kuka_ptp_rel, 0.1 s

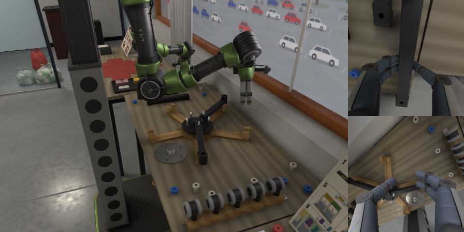R joints 25 -2 122 44 -104 111, 450 -299 292, 11 0 -99, -50 -87 -6, 40, tips 0 -29 145, 12 28 147, -12 28 146. L joints 27 12 68 -39 -66 -103, 478 491 67, 0 0 -100, -2 100 0, 21, tips 0 19 144, 12 -19 147, -12 -19 147. Torso joints 727. Base. Camera -82 -1074 740, 25 83 -50, 95 -31 -3

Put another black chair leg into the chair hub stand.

R: GRIP(39.5)
L: PTP_REL {A1 -0.68, A2 -2.10, A3 3.78, A4 0.84, A5 -0.19, A6 -2.69}
L: GRIP(6.3)
